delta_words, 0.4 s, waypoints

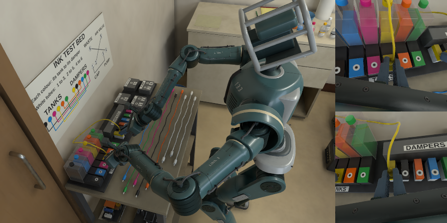R -237 928 801, -73 67 8, 11 0 99, 10. L -278 927 660, -59 69 42, 59 0 81, 10. Base. Camera 986, -2 71 71, 100 3 0

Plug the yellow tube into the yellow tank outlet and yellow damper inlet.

R right 1 near 1 tipright 1 open 15 L up 1 tipnear 1 tipright 1 open 15 B500500500
